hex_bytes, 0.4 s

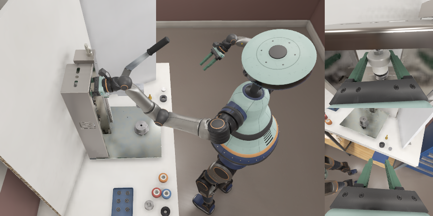R 276 1261 1221, -65 71 -25, -36 0 93, 36. L -374 975 791, -99 12 -8, -8 -4 100, 60. Camera 2372, 2 81 58, 100 -2 0

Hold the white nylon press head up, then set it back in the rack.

8008008008008008008C37B680081B8017F87FB5EB
